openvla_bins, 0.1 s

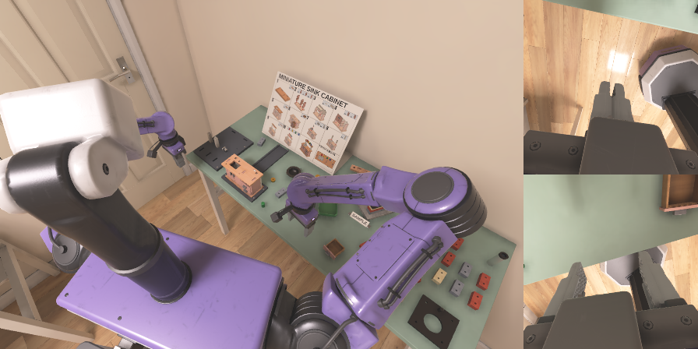R 127 167 859, 7 61 79, 62 60 -51, 66. L -333 -48 1050, 5 63 78, 72 52 -46, 5. Base. Camera 865, -5 -63 -78

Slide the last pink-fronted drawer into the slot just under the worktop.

142 138 123 128 128 130 180 128 128 128 128 128 128 20 128 128 128
